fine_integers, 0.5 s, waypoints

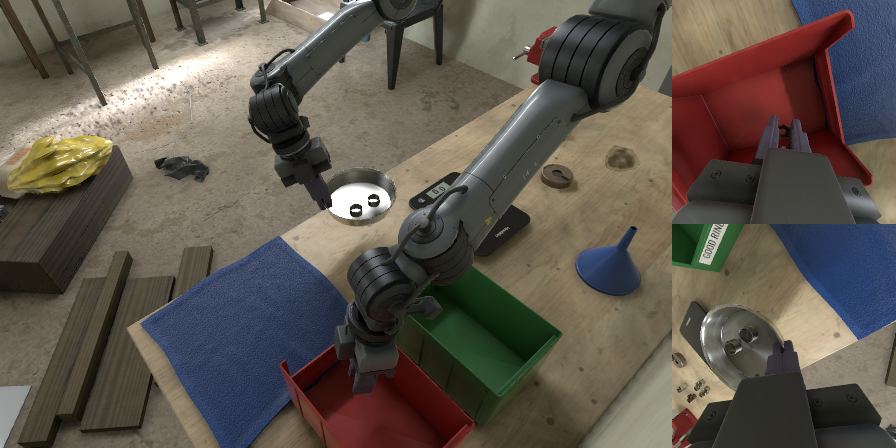R 443 -65 1018, -20 32 -93, 81 -48 -34, 3. L 620 244 982, 17 0 -98, -47 -88 -8, 18. Camera 818 475 1636, -41 -55 -72, -77 63 -5
44279,-6462,101759,-24144,-13277,378,307,61982,24413,98228,-29945,7520,-2633,1799

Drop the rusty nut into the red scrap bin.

44311,-6465,101825,-24093,-13239,419,0,61913,24341,98080,-29933,7526,-2638,3699
